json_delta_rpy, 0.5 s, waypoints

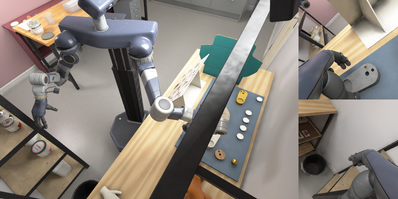R 405 -281 201, 0 0 -100, 100 0 0, 96, tips 15 -12 123, 21 106 124, 4 106 125, -13 107 122, -28 104 102. L 272 542 76, 3 -1 -100, 34 94 0, 67, tips 15 -6 125, 23 -88 125, 6 -87 125, -10 -40 66, -21 -39 60. Base. Camera 745 439 1021, -57 -18 -80, -22 97 -6

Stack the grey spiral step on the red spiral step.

{"right": {"position": {"x": -0.1, "y": -0.1, "z": 0.0}}, "left": {"position": {"x": -0.3, "y": 0.4, "z": -43.1}, "rotation": {"roll": 0.0, "pitch": 0.0, "yaw": -0.1}, "thumb": {"thumb_x": 0.1, "thumb_y": 0.4, "thumb_z": 0.0}, "index": {"index_x": 0.0, "index_y": -0.2, "index_z": 0.0}, "middle": {"middle_x": 0.0, "middle_y": -0.2, "middle_z": 0.0}, "ring": {"ring_x": 0.0, "ring_y": -0.2, "ring_z": 0.0}, "little": {"little_x": 0.2, "little_y": 0.0, "little_z": 0.1}}}
